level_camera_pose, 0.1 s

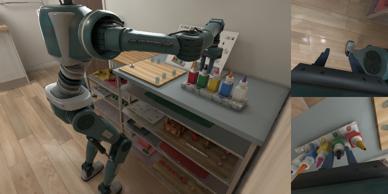R 314 325 795, -1 100 0, -55 0 83, 35. L -450 847 1082, -1 100 -1, 71 0 -71, 61. Base. Camera 1309, 1 53 85, 100 -1 0
R579581449499600500445500583035 L388712521499600499571500429061 B500500500

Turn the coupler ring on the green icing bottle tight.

R579581449499600500442500581035 L388712520
